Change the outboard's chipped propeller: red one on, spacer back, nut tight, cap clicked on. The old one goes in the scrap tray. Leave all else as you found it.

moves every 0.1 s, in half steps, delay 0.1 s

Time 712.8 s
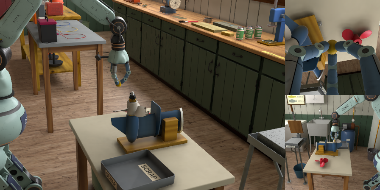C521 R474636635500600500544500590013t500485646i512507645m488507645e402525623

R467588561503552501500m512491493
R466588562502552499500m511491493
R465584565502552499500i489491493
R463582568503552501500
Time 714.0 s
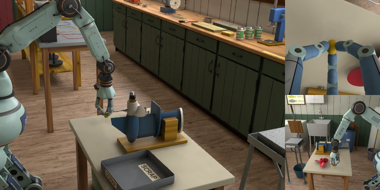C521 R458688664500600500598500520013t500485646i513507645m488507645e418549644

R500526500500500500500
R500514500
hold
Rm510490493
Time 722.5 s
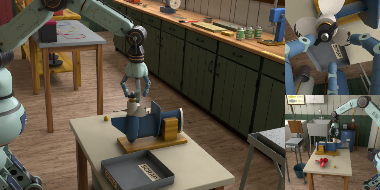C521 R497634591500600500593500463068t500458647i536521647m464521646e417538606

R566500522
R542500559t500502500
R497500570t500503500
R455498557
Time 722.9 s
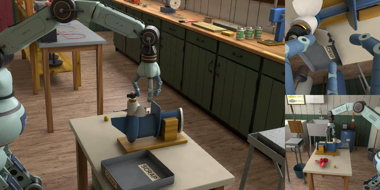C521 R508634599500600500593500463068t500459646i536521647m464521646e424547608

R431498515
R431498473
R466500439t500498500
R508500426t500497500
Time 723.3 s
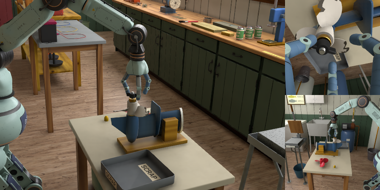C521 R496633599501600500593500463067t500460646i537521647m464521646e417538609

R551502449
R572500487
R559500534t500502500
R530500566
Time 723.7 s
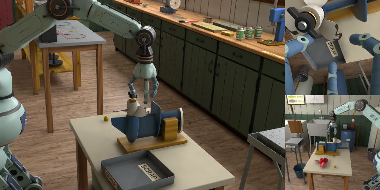C521 R506634591500600500593500463070t500455647i536521647m464521646e423546604

R486498571t500503500
R448498549
R436498503
R444500464
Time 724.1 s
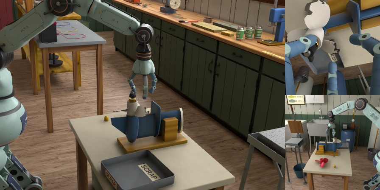C521 R500633602500600500593500463067t500459647i537521647m464521646e419540609

R470500464t500499500
R491500486
R500500500
hold
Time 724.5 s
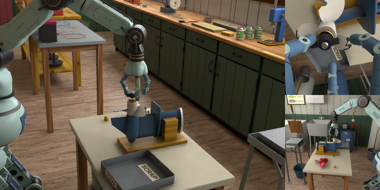C521 R496633597500600500593500463068t500458647i537521647m464521646e416537608

R501500494
R505500473
R514500455
R534500460
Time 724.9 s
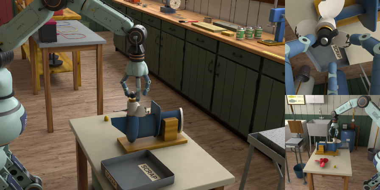C521 R497633592500600500593500463068t500458647i537521647m464521646e418539605

R554500480
R555500512
R545500540
R516498556
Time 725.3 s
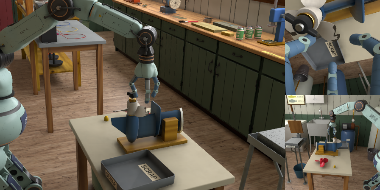C521 R507633592500600500593500463068t500458647i537521647m464521646e423546604

R490498559
R462498541
R445500518
R446498487
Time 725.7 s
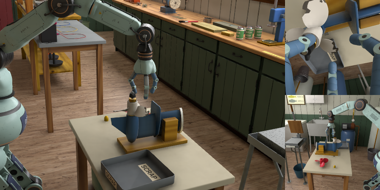C521 R503633602500600500593500463068t500458647i537521647m464521646e422544609

R460498464
R481500470
hold
hold
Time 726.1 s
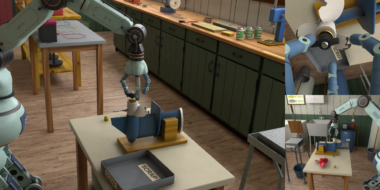C521 R496633597500600500593500463068t500458647i537521647m464521646e416537608

hold
R491502508t500505500i495497500m505497500
R484504512500496500500i491495500m509495500
R482502513500476500500t500505500i496497500m504498500
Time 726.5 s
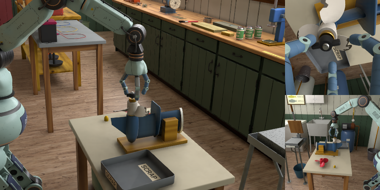C521 R494633599500600500593500464060t500462647i533519647m467519646e415536608

R485500510500460500500t500505500i495497500m504498500
R490502504500470500500t500505500i496497500m504498500
Rt500505500
R500500500t500505500i495498500m504498500
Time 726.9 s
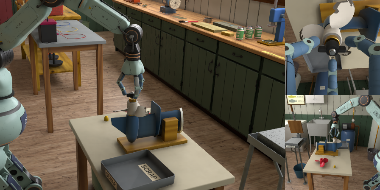C521 R492634600500600500599500483050t500467647i528516647m471517646e414534609

Rt500505500i495498500m504498500
Rt500505500i495498500m504498500
Rt500505500i496497500m504498500
Rt500505500i496497500m504498500
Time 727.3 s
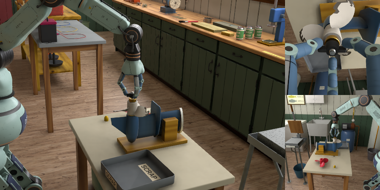C521 R492633600500600500599500483037t500473647i522513647m476514646e414534609

Rt500505500i496497500m504498500
Rt500505500i495497500m504497500
Rt500505500i495498500m504497500
Rt500505500i495498500m504497500
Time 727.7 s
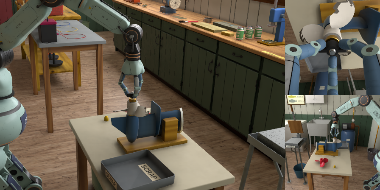C521 R492634600500600500599500483028t500479647i518510647m480512646e414534609

Rt500501500i495497500m504498500
Rt500499500i495497500m504498500
Rt500502500i498499499m501500500
Rt500509497i490495495m508495496
Rt500516493i482491489m516491491
Rt500519490i477488485m521488486
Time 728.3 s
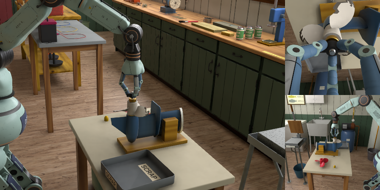C521 R492633600500600500599500483020t500482647i515508647m484509646e414534609

Rt500512494i484491491m514492492
R499496498
R499492498
hold
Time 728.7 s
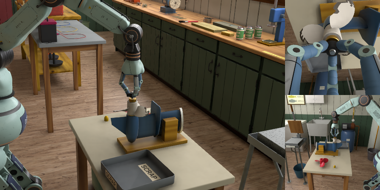C521 R492633600500600500599500483019t500482646i515508647m484509646e414534609

Ri484492491
hold
hold
R500482500m513491493
R500464500
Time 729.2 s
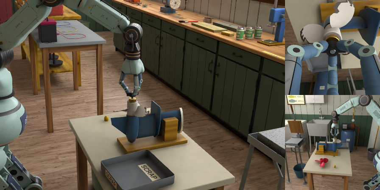C521 R492632600500600500599500483019t500483646i515508647m484509646e413534609

R498454501
R495452508
R483456530
R468468554
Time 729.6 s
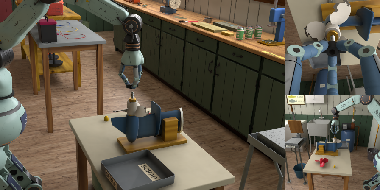C521 R491622601500600500599500483019t500482646i514508646m484509646e410531610

R454488574m515492492
R448510583
R447530585
R451546580
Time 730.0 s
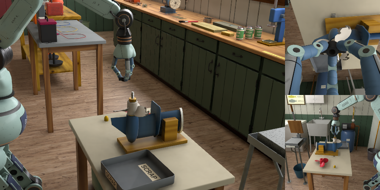C521 R480623620501600500599499483019t500483646i514508646m484509646e401524617

R456562573t500513494i483490490m517490491
R459576566t500515493i481489489m519489489
R465582557t500517492i479488487m521488488
R468586551
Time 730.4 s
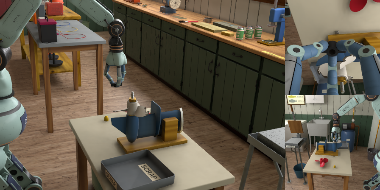C521 R472638634500600500599500483019t500483646i514508646m484509646e402525623

R469592548
R473594543t500516492
R482598531
R488602519
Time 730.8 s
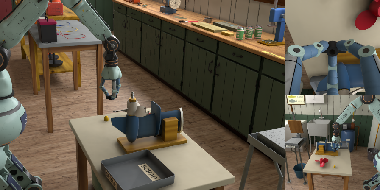C521 R466659643500600500599500483019t500483646i514508646m484509646e409532629

R495602508
R498604504
R500596500
R500586500
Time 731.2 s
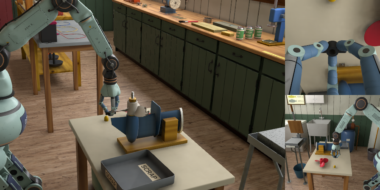C521 R465681645500600500599500483019t500483646i514508646m484509646e420545632

R500566500
R500546500
R500532500t500514493i482490489m517490489
R500524500t500511495i485492492m514491492
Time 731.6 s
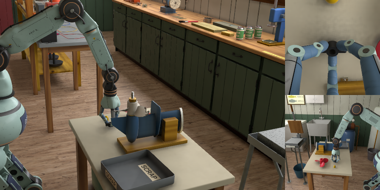C521 R465693645500600500599500483019t500483646i514508646m484509646e425554634

R500512500
Rt500512494i484491491m516491491
Rt500514493i482490489m518490489
Rt500515492i480488488m520489488
R500500500t500516492i479488487m521488487
hold
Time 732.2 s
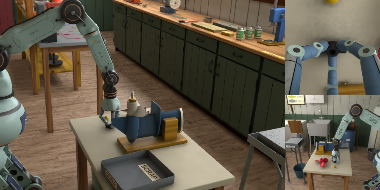C521 R466694645500600500599500483019t500483646i514508646m484509646e426554634

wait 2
Rt500514493i482490489m518490490
Rt500506497i492495496m508495496
Rt500499500i501500500m499500500
Rt500497500i502501500m498501500
Rt500496500i504503500m496502500
Rt500491500i509506500m492505500
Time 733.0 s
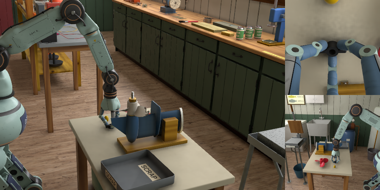C521 R465694645500600500599500483024t500480646i517509647m482510646e426554634

Rt500491500i509506500m491505500
Rt500494500i506503500m496503500
Rt500496500i504502500m497502500
R500486500t500495500i504502500m497502500
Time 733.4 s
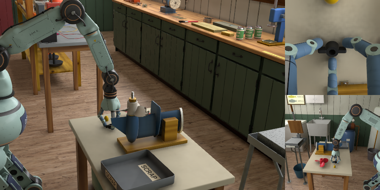C521 R466694645500600500599500483041t500472646i525514647m475515646e426554634

R499468498m496502501
R499444498
R500420500
R498404501
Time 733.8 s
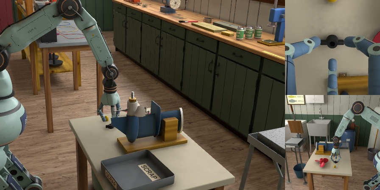C521 R465682644501600500599499483049t500467646i528516647m471516647e420546632

R500396500
R502394496
R507398489
R514398477
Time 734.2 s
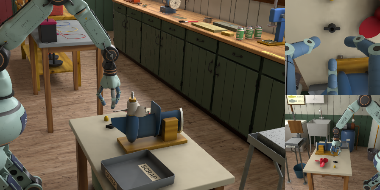C521 R466662644501600500599499483050t500467646i528516647m471516647e412535630

R521404466
R527410457
R531410452
R535412447
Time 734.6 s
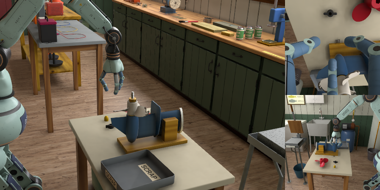C521 R471638635501600500599500483050t500467646i528516647m471516647e402525623

R535420443
R541430434
R547442425
R550460419
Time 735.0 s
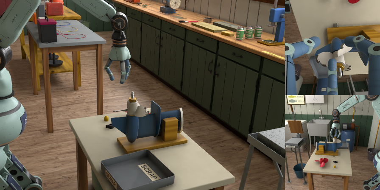C521 R480623621500600501599500483050t500467646i528516647m471516647e401524617

R554474414
R551494420
R547514428
R530536450
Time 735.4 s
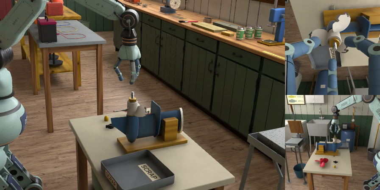C521 R491621603500600501599500483050t500467646i528516647m471516647e409530610

R514552477
R503558493
R500556500
R501550502
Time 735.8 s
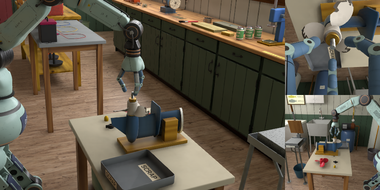C521 R492631600500600500599500483050t500467646i528516647m471516647e413533609

R500542500
R498526501
R500510500
R500500500
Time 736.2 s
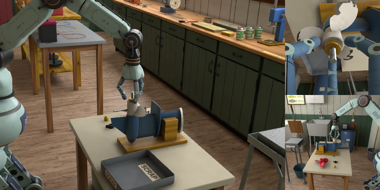C521 R492639600500600500599500483050t500467646i528516647m471516647e415536609

hold
Rt500503500i497498500m504498500
Rt500504500i496498500m505497500
Ri496498500
Rt500504501i495498500m505497500
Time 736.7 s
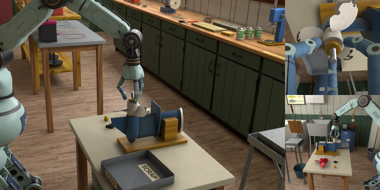C521 R492639600500600500599500483042t500470646i525514647m475514647e415536609

Rt500504501i496497500m505497500
Rt500505500i496497500m505497500
Rt500506500i496497500m505497500
Rt500506500i495498500m505497500
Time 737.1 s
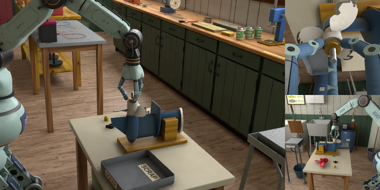C521 R492639600500600500599500483032t500475647i521512647m480512647e415536609

Rt500505500i495498500m505497500
Rt500502499i497499499m503498499
Rt500506497i491495496m510495495
Rt500511494i485492492m516491491
Rt500514494i483490491m518490490
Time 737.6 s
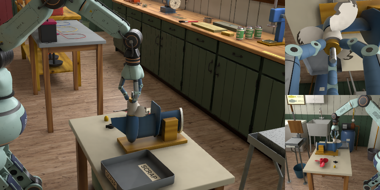C521 R492639600500600500599500483027t500478647i519511647m482510647e415536609

R500486500i483491491
R500468500t500512495
R500454500
R500446500
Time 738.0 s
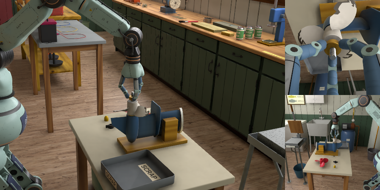C521 R492636600500600500599500483025t500480646i519510647m483510647e414535609

R498444501
R494444506
R475454520
R450466537
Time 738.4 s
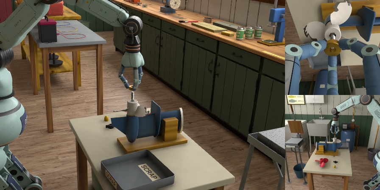C521 R491622601500600500599500483025t500480646i519510647m483510647e408529610

R431486551
R418508561
R416530562
R423544558
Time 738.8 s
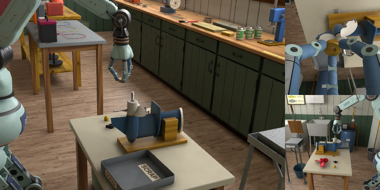C521 R476622613501600500599499483025t500480646i519510646m483510647e396520615

R432558553
R436570548
R441580545
R446584541
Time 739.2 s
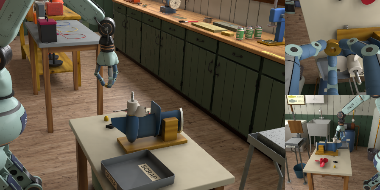C521 R463633623501600500599499483025t500480646i519510646m483510647e393519618

R450590537
R453592534
R463596528
R474598519
